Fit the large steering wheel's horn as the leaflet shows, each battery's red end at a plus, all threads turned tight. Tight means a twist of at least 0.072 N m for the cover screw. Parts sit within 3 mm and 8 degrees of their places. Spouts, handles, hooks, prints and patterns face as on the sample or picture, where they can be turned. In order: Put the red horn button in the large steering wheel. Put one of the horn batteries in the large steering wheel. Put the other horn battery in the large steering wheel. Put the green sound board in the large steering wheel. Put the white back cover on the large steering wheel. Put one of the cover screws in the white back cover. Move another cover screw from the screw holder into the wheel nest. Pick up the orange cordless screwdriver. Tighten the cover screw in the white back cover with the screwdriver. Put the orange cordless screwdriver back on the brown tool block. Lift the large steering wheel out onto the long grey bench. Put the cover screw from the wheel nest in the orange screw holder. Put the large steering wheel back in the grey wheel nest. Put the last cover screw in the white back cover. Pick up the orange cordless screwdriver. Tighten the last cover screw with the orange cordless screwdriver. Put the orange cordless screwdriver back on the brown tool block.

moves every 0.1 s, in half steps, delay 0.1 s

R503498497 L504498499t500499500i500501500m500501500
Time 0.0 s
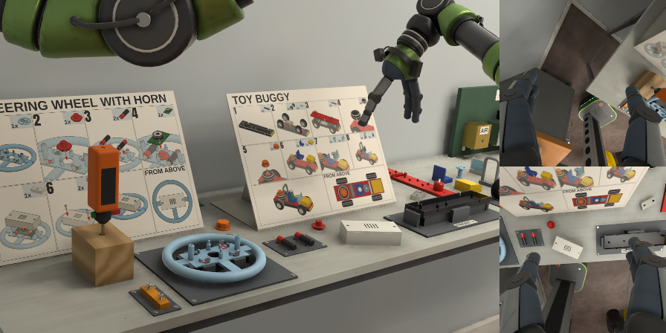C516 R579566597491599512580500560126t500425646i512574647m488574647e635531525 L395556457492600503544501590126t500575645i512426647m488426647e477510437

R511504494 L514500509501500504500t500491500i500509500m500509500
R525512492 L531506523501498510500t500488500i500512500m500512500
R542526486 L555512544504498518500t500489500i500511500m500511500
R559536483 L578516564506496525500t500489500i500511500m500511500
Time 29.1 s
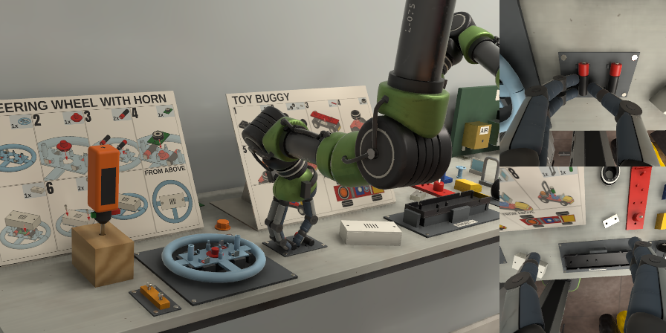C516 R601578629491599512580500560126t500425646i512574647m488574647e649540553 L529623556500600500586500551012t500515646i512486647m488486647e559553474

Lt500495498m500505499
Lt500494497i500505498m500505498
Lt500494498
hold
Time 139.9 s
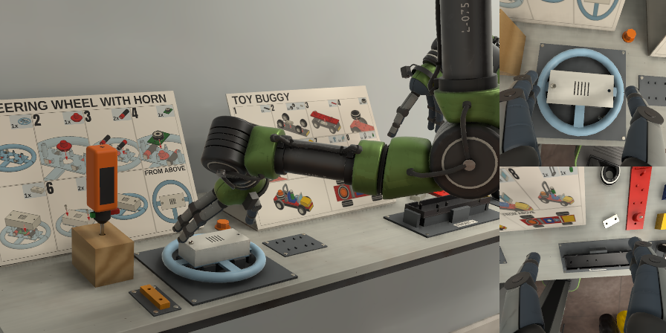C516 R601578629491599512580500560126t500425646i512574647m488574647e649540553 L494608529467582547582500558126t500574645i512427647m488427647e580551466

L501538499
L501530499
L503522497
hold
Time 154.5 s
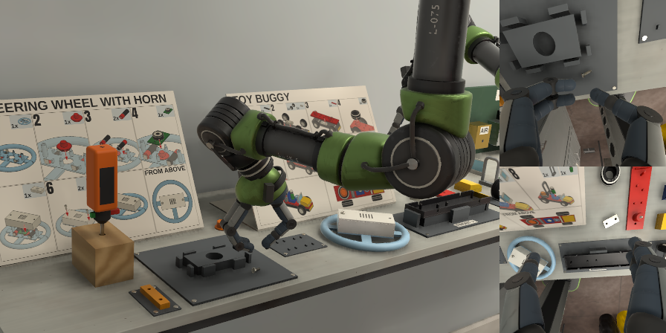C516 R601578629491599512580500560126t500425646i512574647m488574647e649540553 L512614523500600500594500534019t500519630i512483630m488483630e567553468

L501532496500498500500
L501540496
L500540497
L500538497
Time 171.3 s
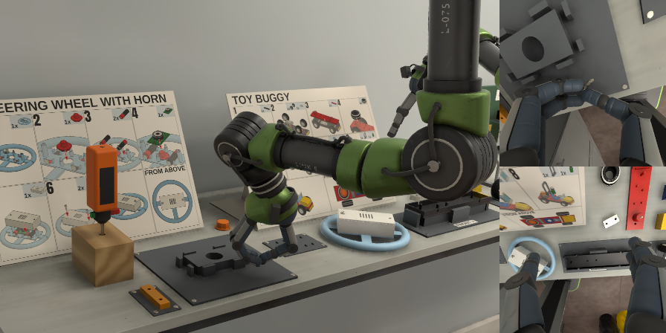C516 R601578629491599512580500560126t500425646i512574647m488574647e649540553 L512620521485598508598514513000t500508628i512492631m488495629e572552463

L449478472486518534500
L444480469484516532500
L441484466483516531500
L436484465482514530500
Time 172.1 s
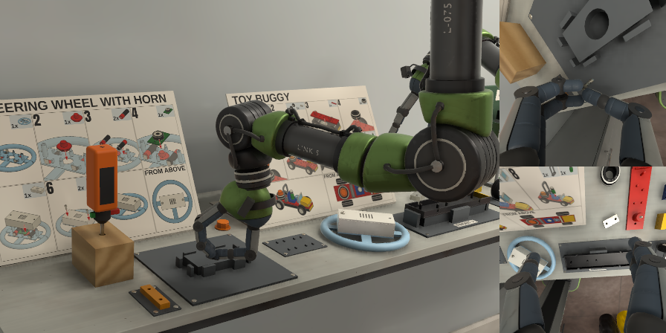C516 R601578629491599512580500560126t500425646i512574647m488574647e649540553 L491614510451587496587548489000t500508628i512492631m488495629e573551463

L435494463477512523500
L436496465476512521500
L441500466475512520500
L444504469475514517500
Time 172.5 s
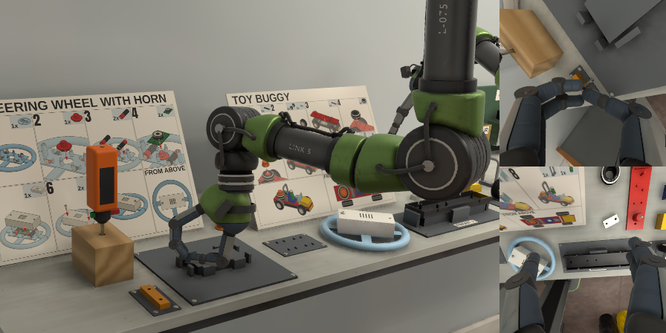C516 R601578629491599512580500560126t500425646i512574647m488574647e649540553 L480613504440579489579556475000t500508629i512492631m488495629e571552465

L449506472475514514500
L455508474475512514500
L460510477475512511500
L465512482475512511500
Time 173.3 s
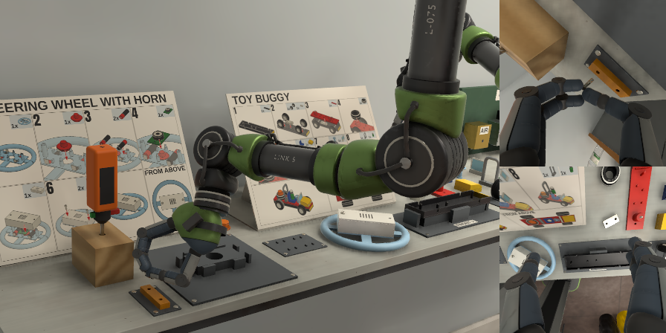C516 R601578629491599512580500560126t500425646i512574647m488574647e649540553 L466617496428566478566555448000t500508629i512492631m488495629e565553469

hold
hold
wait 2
L500502500
L500504500
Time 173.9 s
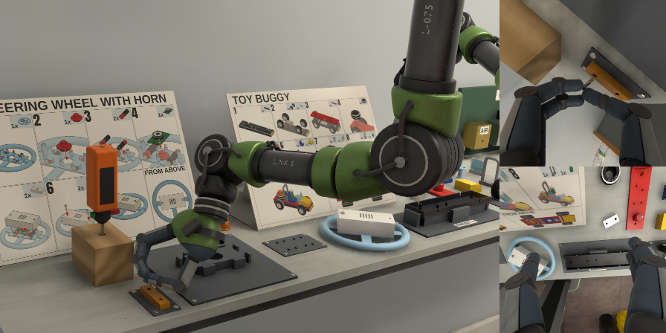C516 R601578629491599512580500560126t500425646i512574647m488574647e649540553 L466619496427564476564553444000t500508629i512492631m488495629e563553470

L500506500
L501506499
L501506499
L501506499
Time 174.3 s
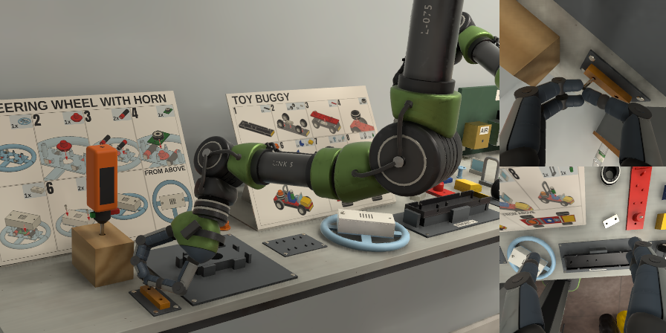C516 R601578629491599512580500560126t500425646i512574647m488574647e649540553 L466620496427564476564553445000t500508629i512492631m488495629e563553470

hold
hold
hold
hold
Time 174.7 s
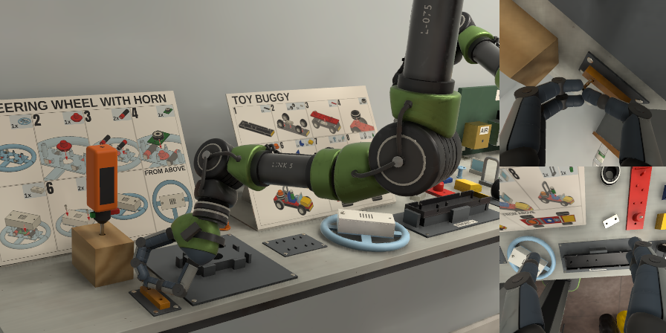C516 R601578629491599512580500560126t500425646i512574647m488574647e649540553 L466621496427564476564553445000t500508629i512492631m488495629e563553470

L501498496
hold
hold
hold
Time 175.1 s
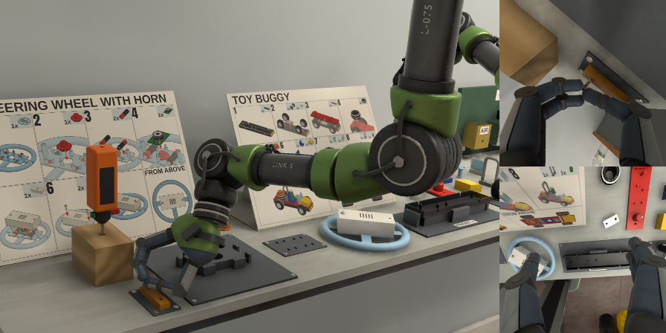C516 R601578629491599512580500560126t500425646i512574647m488574647e649540553 L466621496427564476564553445000t500508629i512492631m488495629e563553470

L500500497
hold
L501500499
L503498500
L506498500
L506498500
L506498500
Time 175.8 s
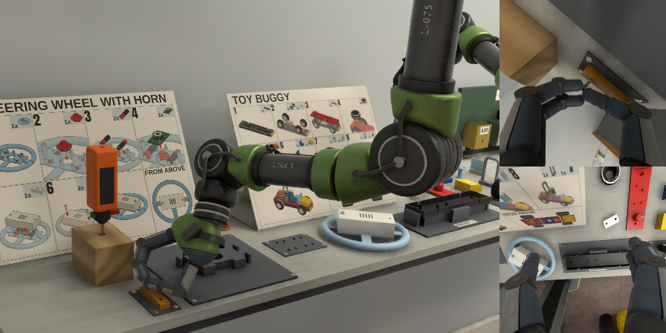C516 R601578629491599512580500560126t500425646i512574647m488574647e649540553 L466621496427564476564553445000t500508629i512492631m488495629e563553470

hold
L506498500
hold
L506500500
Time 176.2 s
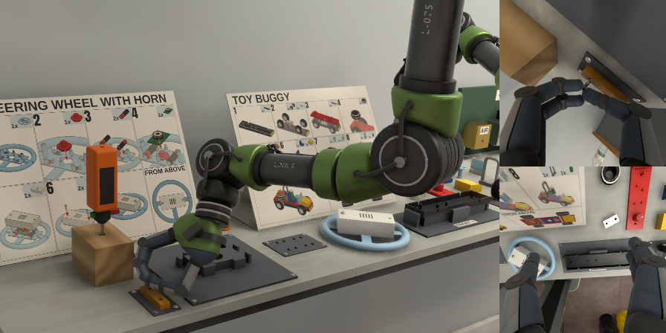C516 R601578629491599512580500560126t500425646i512574647m488574647e649540553 L466621496427564476564553445000t500508629i512492631m488495629e563553470

L506500500
L506500500
L506498500
L506498500
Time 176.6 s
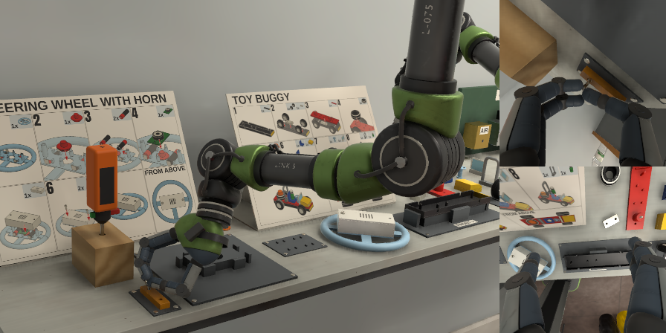C516 R601578629491599512580500560126t500425646i512574647m488574647e649540553 L467621496427564476564553445000t500508629i512492631m488495629e563553470

L506500500
hold
hold
hold
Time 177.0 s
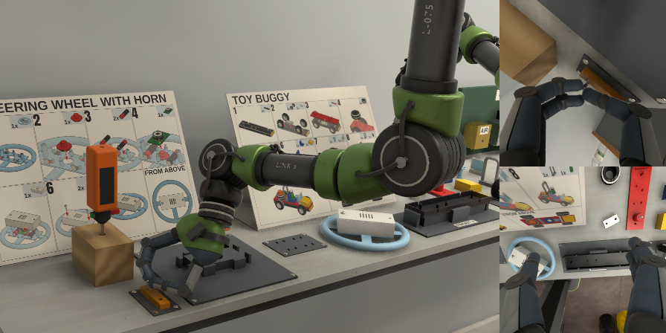C516 R601578629491599512580500560126t500425646i512574647m488574647e649540553 L468621497427564476564553445000t500508629i512492631m488495629e564553470

L501500499
L501502499
hold
L499502499t500499500i500505497
L499502499i500502499
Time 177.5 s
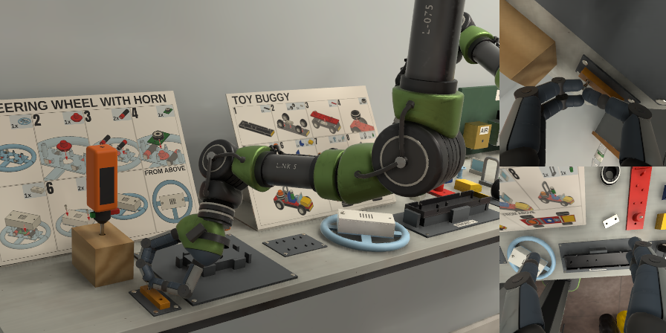C516 R601578629491599512580500560126t500425646i512574647m488574647e649540553 L468622497427564476564553445000t500508629i512492631m488495629e564553470

Lt500501500i500499500m500499500
Lt500502500i500498500m500497500
L501498499t500504500i500496500m500496500
Lt500505500i500495500m500495500
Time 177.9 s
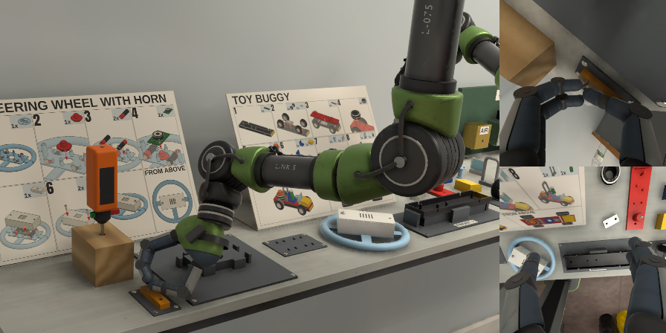C516 R601578629491599512580500560126t500425646i512574647m488574647e649540553 L467622497427564476565553445000t500509629i512491631m488495629e563553470

Lt500505500m500494501
Li500498499m500494501
Lm500496501
hold
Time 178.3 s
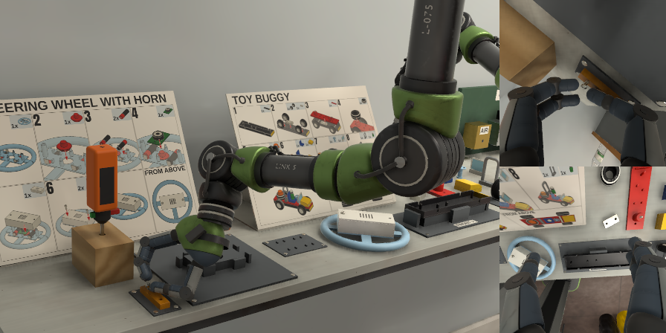C516 R601578629491599512580500560126t500425646i512574647m488574647e649540553 L468622497427564476564553445009t500514629i512486631m488489630e563553470

Lt500501501
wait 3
L503496500t500502501
L506490500
L510484501
L513478501t500499500
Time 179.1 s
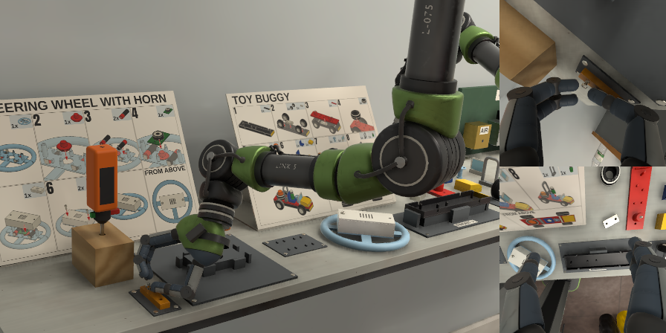C516 R601578629491599512580500560126t500425646i512574647m488574647e649540553 L468621497427564476564553445012t500516630i512486630m488487630e564553470

L516470501
L516460504
L516452504
L514448503
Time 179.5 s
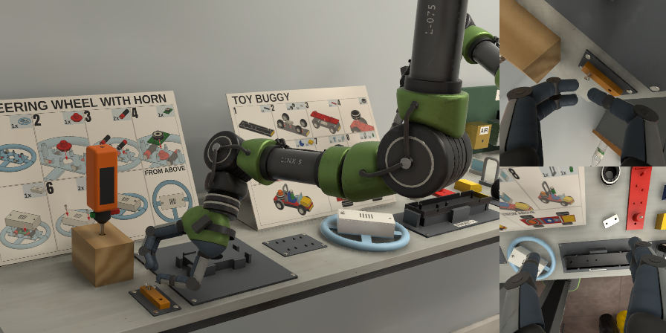C516 R601578629491599512580500560126t500425646i512574647m488574647e649540553 L470617497427564476564553445011t500515630i512486630m488487630e566553468

L513452501
L508458500
L506472500
hold
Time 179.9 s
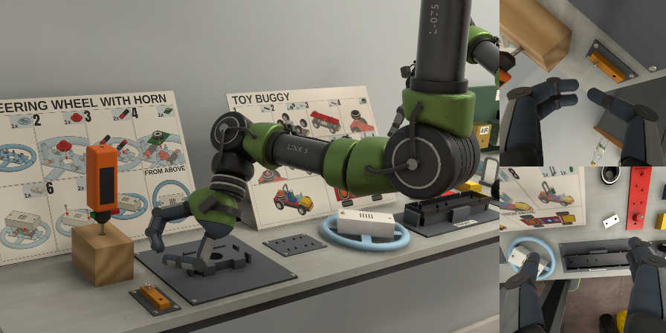C516 R601578629491599512580500560126t500425646i512574647m488574647e649540553 L472609498427564477564553445011t500515630i512486630m488487630e567552466

hold
hold
hold
L503488503501500499500
L506476511506502497500
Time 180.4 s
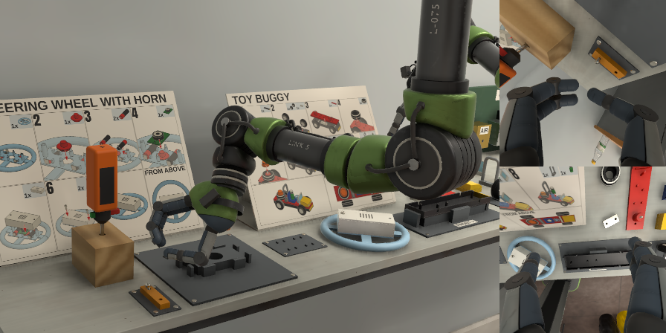C516 R601578629491599512580500560126t500425646i512574647m488574647e649540553 L472607498427564476564553445011t500515630i512486630m488487630e568552466

L513468527513502493500
L523468542520504489500
L534474559530504485500
L542482571535506482500
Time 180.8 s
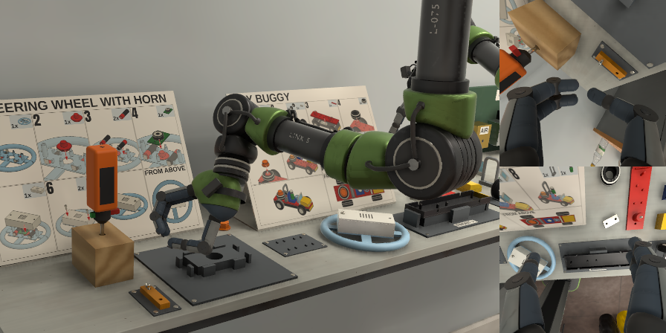C516 R601578629491599512580500560126t500425646i512574647m488574647e649540553 L474604501429567480565553446011t500515630i512486630m488487630e568552466

L551488576541506479500
L554488579542506477500
L556488579544506479500
L558488578544506479500
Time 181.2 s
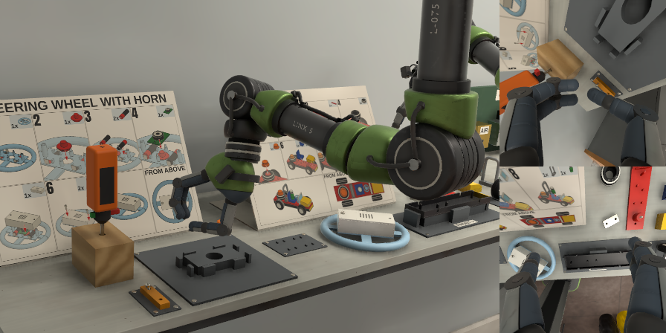C516 R601578629491599512580500560126t500425646i512574647m488574647e649540553 L482601515437578499570556457011t500515630i512486630m488487630e568552465

L561488575544506479500
L563488575544506479500
L566488575544506479500
L571490574544506479500
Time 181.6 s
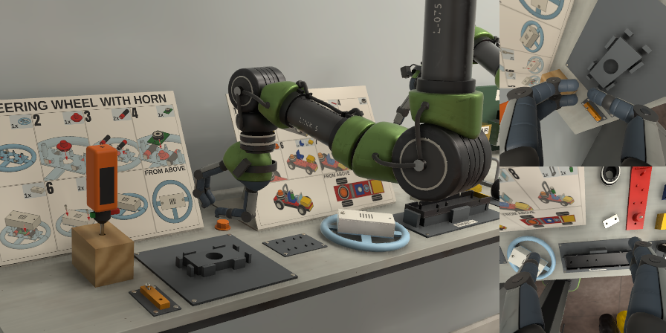C516 R601578629491599512580500560126t500425646i512574647m488574647e649540553 L492599529447582521576557469011t500515630i512486630m488487630e570552463

L573490574544506476500
L579490574541504476500
L585492574535504473500
L592492575527502473500
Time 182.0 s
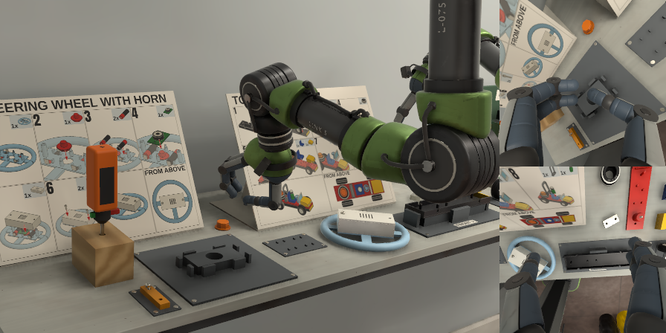C516 R601578629491599512580500560126t500425646i512574647m488574647e649540553 L504597543459581543583553480011t500515630i512486630m488487630e572551460

L599494577518500470500
L606498578509498469500
L610502577501496467500
L614504575499496467500
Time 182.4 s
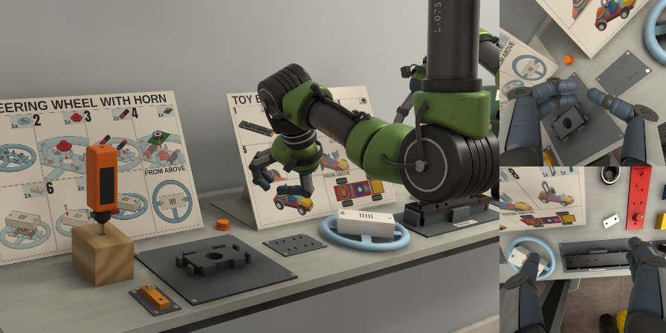C516 R601578629491599512580500560126t500425646i512574647m488574647e649540553 L521596556472580552590541486011t500515630i512486630m488487630e570551458

L619508568499496467500
L621508565500498469500
L623512558503498469500
L623514555506498469500
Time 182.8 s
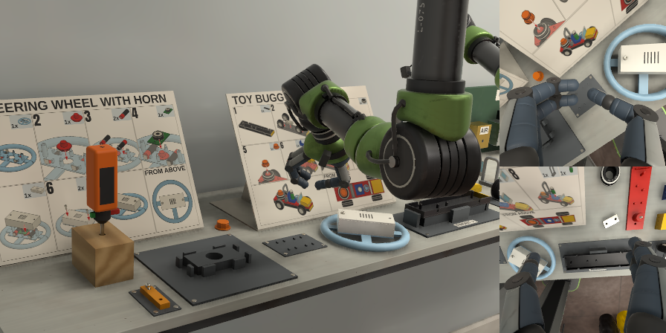C516 R601578629491599512580500560126t500425646i512574647m488574647e649540553 L540598568485585551596524488011t500515630i512486630m488487630e564552462

L620520547507496470500
L613522543509496472500
L592522533509498477500
L569520524509500483500
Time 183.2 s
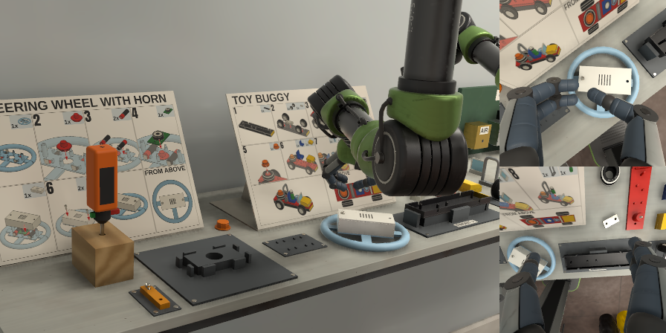C516 R601578629491599512580500560126t500425646i512574647m488574647e649540553 L561600577498584554599508491011t500515630i512486630m488487630e562552464

L541514513
L518508504503500494500
L506502500
hold
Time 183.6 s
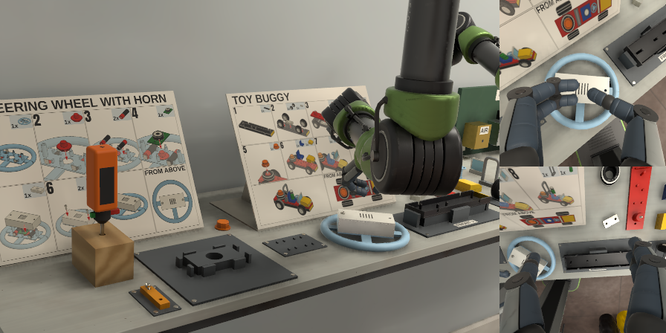C516 R601578629491599512580500560126t500425646i512574647m488574647e649540553 L570603580504582556600501491011t500515630i512486630m488487630e561553465

hold
Lt500501500i500499501m500499501
Lt500512508i500489508m500488508
Lt500540514i500460515m500460515
Lt500570506i500430506m500429506
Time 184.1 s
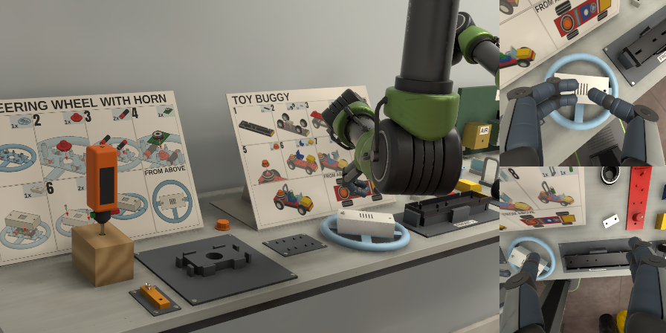C516 R601578629491599512580500560126t500425646i512574647m488574647e649540553 L570603581505582557600500491015t500517631i512484632m488485632e561553465

Lt500575490i500426492m500426492
Li500448485m500448485
hold
Lt500509493i500489492m500489492
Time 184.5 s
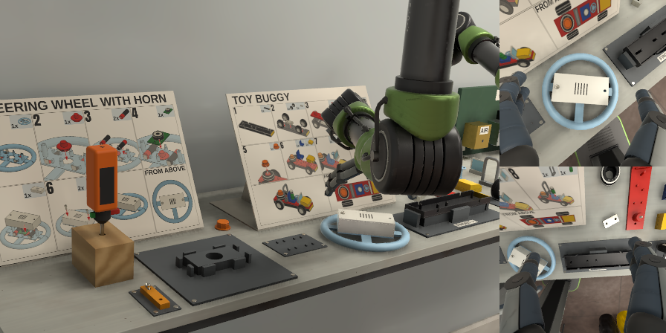C516 R601578629491599512580500560126t500425646i512574647m488574647e649540553 L570603580505582557600500491126t500594633i512409636m488409636e561553465

Lm500495496
L500500497t500495503i500505502m500505503
L499508499501500501500t500487509i500513508m500513508
L499518499t500487509i500513508m500513508
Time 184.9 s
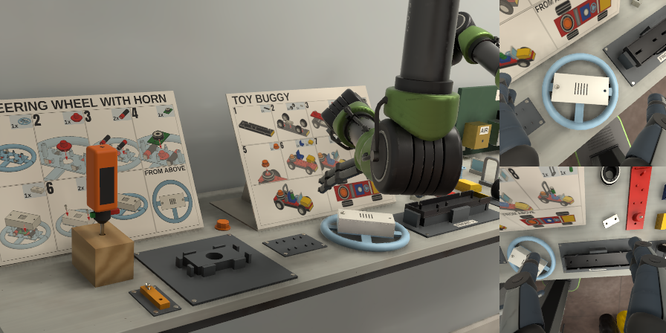C516 R601578629491599512580500560126t500425646i512574647m488574647e649540553 L570603580505582557600500491126t500600629i512402631m488401631e561553465

L500528500t500488509i500512509m500512508
L501534499t500487508i500512508m500512508
L501538499501500499500t500488507i500512507m500511507
L501538499t500492505i500503502
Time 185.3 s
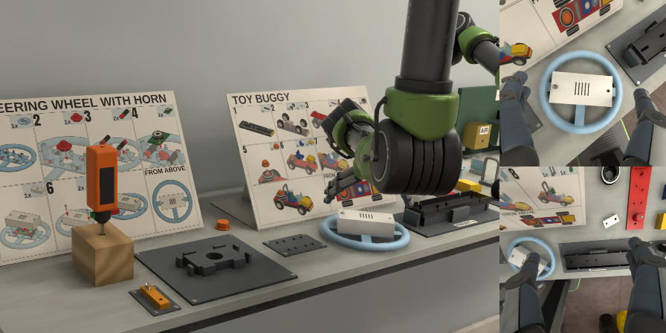C516 R601578629491599512580500560126t500425646i512574647m488574647e649540553 L570608581504582557600500491126t500583641i512418642m488418642e561553465

L501534499t500498501i500503501m500501500
L499530499t500500501i500502501m500502501
L499526499t500496502i500505503m500504502
L499522499t500496502i500503502m500503502
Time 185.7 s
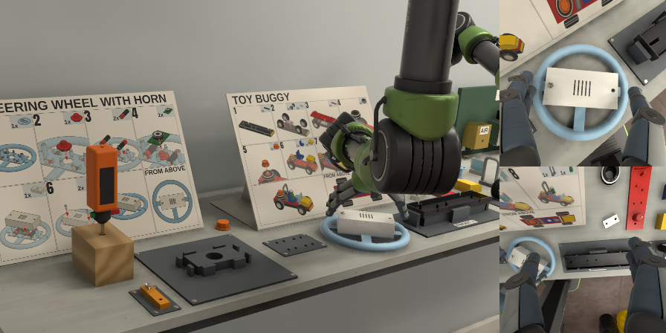C516 R601578629491599512580500560126t500425646i512574647m488574647e649540553 L570614581505582557600500491126t500578644i512422644m488423644e561553466

L501516499i500504502m500503502
L501512499t500496502i500502501
L501510499t500499500
Lm500501500
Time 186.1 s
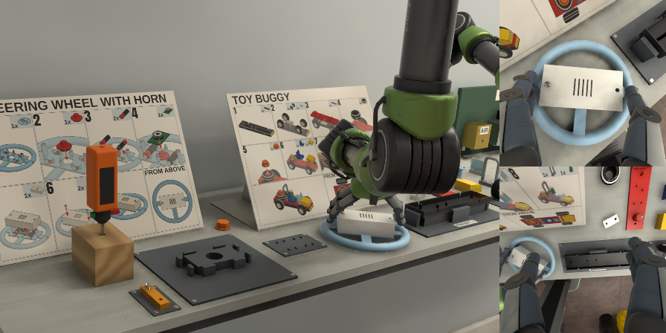C516 R601578629491599512580500560126t500425646i512574647m488574647e649540553 L570617581505582557600500491126t500573646i512426647m488426647e561553466

L500504497t500501499
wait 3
Lt500496500i500504500m500504500
Lt500495500m500505500
Lt500495500i500504500
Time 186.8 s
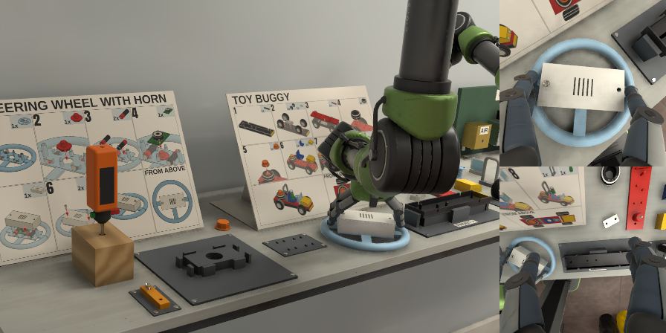C516 R601578629491599512580500560126t500425646i512574647m488574647e649540553 L570618581505582557600500491126t500572646i512429647m488429647e561553466

Lt500495500i500504500m500504500
Lt500495500i500504500m500504500
Lt500499500i500504500m500504500
Lt500501500i500503500m500499500
Lt500498500i500499500m500501500
Lt500486503i500506502m500508502
Lt500475503i500515503m500518503
Lt500469502i500523503m500524503
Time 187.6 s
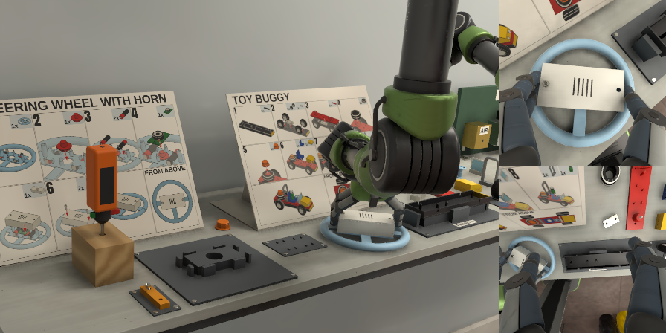C516 R601578629491599512580500560126t500425646i512574647m488574647e649540553 L570618581505582557600500491114t500565646i512434647m488435647e561553466

Li500524503m500525503
Li500525503m500526503
Lm500527503
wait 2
L500494500
L500490500
L500484500
L501478499
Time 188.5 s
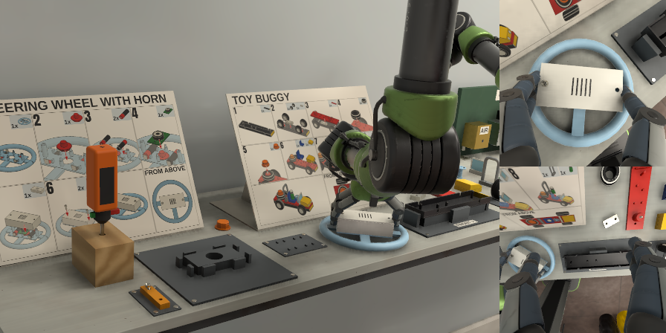C516 R601578629491599512580500560126t500425646i512574647m488574647e649540553 L570618581505582557600500491110t500562646i512435647m488435647e561553466

L501474496
L501468496
L500468497
L500472497
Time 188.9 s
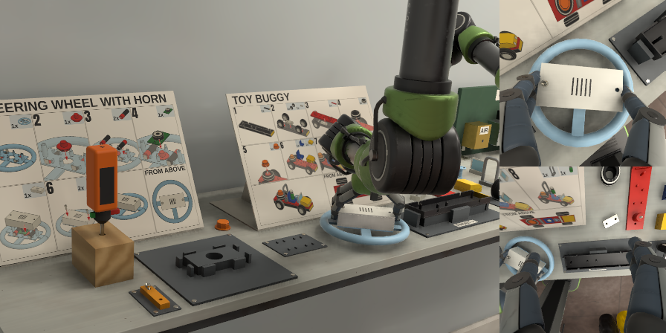C516 R601578629491599512580500560126t500425646i512574647m488574647e649540553 L570614581505582557600500491110t500562646i512435647m488435647e561553466

L500482497
hold
L501494499
hold
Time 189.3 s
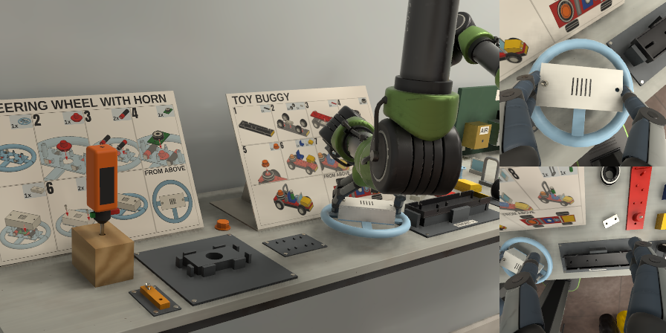C516 R601578629491599512580500560126t500425646i512574647m488574647e649540553 L570611581505582557600500491110t500562646i512435647m488435647e561553465

hold
hold
L482496487
L459494476501500501500
L431492459501498501500
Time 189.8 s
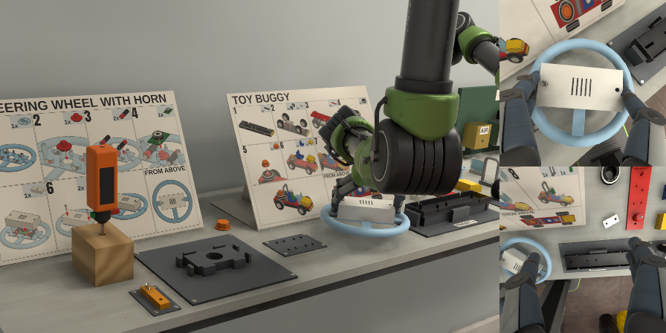C516 R601578629491599512580500560126t500425646i512574647m488574647e649540553 L569610580505582557600500491110t500562646i512435647m488435647e561553465

L414490447
L400488439501496501500
L394490433
L393490432500492500500
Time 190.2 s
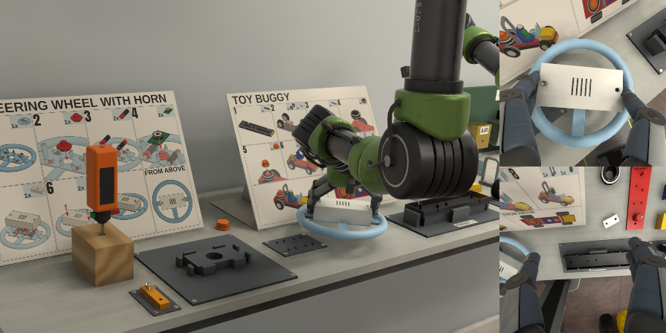C516 R601578629491599512580500560126t500425646i512574647m488574647e649540553 L554609571504581558600500493110t500562646i512435647m488435647e564552461

L391492430500490500500
L393492429499486501500
L391494428499482501500
L394496425499478501500
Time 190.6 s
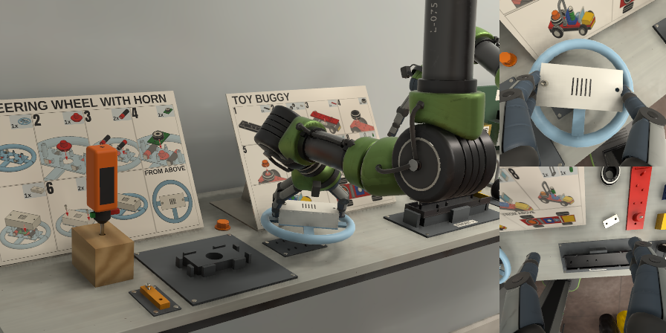C516 R601578629491599512580500560126t500425646i512574647m488574647e649540553 L538608562502581559600500497110t500562646i512435647m488435647e569552460

L396498423499472501500
L398500423499468501500
L401500423499462501500
L407500426499458501500
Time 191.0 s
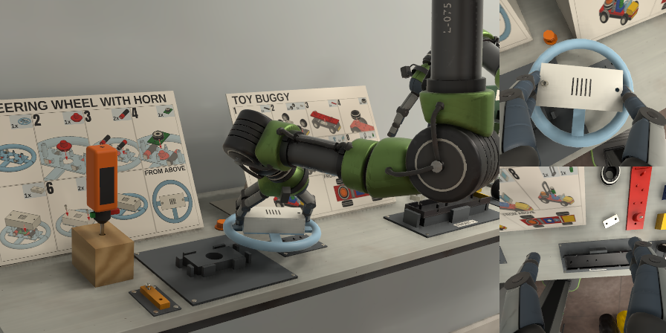C516 R601578629491599512580500560126t500425646i512574647m488574647e649540553 L518608548492581558599500514110t500562646i512435647m488435647e574551462

L415502429499454501500
L422502436500452500500
L431504442500452500500
L441504452501456501500
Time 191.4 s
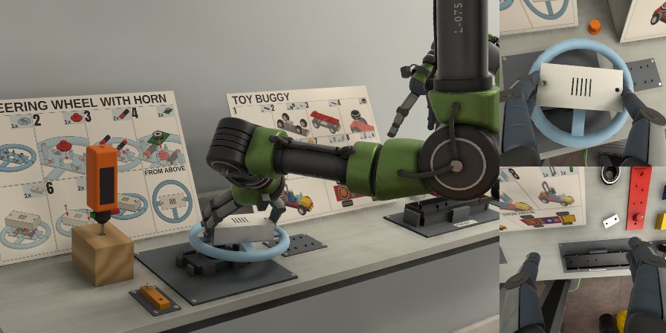C516 R601578629491599512580500560126t500425646i512574647m488574647e649540553 L503609536478581554592500539110t500562646i512435647m488435647e577551464

L453508459499462501500
L468510470499474501500
L480510480499484501500
L490506490
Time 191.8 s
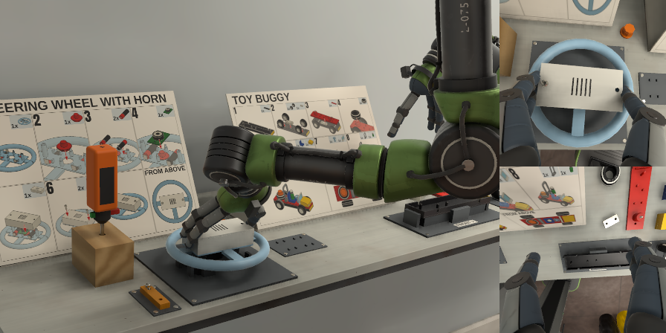C516 R601578629491599512580500560126t500425646i512574647m488574647e649540553 L495610530467582548582500557110t500562646i512435647m488435647e580551466

hold
L500500497500498500500
L501498499
hold
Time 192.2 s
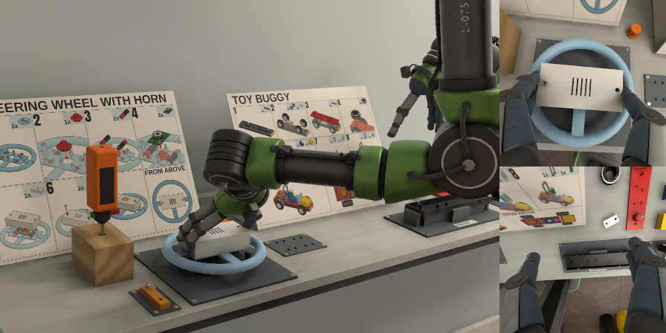C516 R601578629491599512580500560126t500425646i512574647m488574647e649540553 L494611529466581547581500559110t500562646i512435647m488435647e580551466

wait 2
L501500499
L501504499t500474501m500528503
L500510500
L500510500
